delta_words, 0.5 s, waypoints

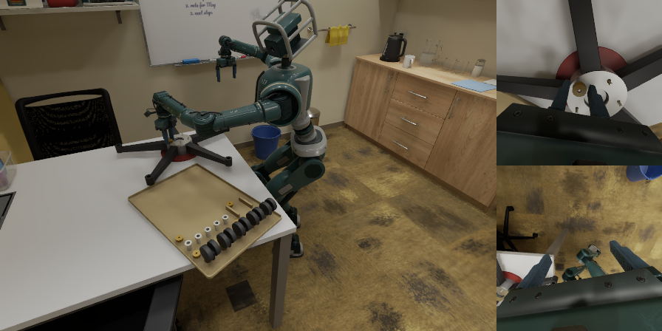R -137 501 1717, -1 100 0, 76 1 65, 110. L -392 646 1189, 0 100 0, 34 0 94, 33. Base. Camera 733, 0 56 83, 100 1 0

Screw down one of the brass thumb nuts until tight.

R left 1 away 1 L down 1 ccw 70 B500500500
